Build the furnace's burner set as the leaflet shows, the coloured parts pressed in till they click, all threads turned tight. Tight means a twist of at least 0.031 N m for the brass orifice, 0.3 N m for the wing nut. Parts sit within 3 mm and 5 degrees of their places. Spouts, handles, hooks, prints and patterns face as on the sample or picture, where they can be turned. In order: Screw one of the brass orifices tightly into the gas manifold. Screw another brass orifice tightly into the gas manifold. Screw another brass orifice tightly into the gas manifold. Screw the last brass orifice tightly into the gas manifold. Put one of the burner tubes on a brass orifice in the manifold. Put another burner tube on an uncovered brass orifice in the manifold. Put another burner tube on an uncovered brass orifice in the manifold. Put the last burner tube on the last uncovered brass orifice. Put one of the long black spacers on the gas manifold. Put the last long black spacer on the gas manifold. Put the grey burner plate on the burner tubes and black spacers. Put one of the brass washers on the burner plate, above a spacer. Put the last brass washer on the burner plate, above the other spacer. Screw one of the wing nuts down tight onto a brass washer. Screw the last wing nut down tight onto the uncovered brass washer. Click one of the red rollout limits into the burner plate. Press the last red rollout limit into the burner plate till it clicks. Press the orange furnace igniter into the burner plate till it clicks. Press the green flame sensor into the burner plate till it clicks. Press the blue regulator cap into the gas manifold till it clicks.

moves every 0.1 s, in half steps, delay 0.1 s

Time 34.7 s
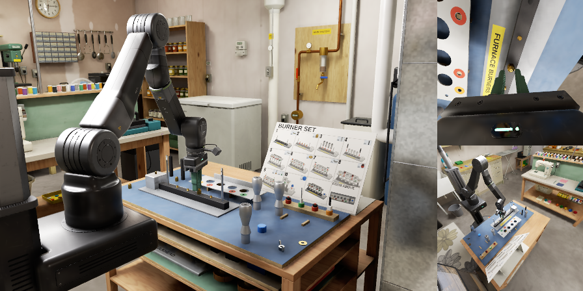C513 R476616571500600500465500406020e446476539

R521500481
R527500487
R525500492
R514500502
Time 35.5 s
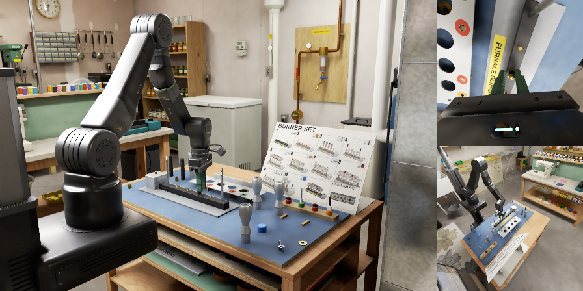C513 R480616570500600500465499406020e448477539

R487498497
hold
hold
hold
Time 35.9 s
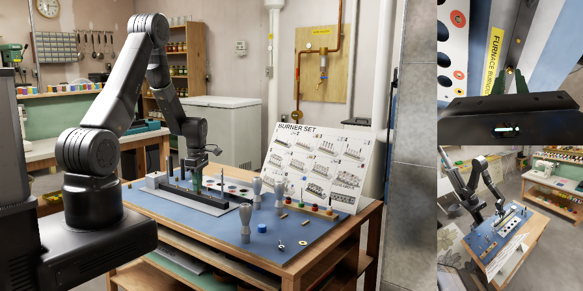C513 R478616570500600500465500406020e447476539

R504500495500454500503
R508500494500408500500
R507498495500392500500
R503498497500392500500
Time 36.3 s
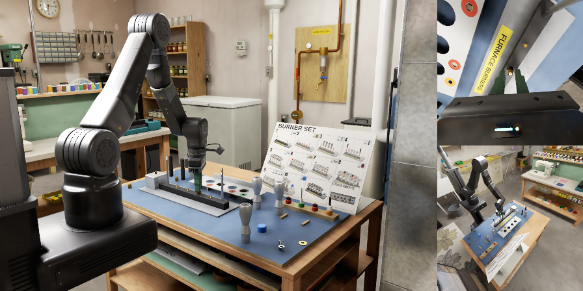C513 R478617570500600500498500400020e447476539

R500498497500392500500
R500500497500390500500
R501498498500390500500
R501498498500392500500
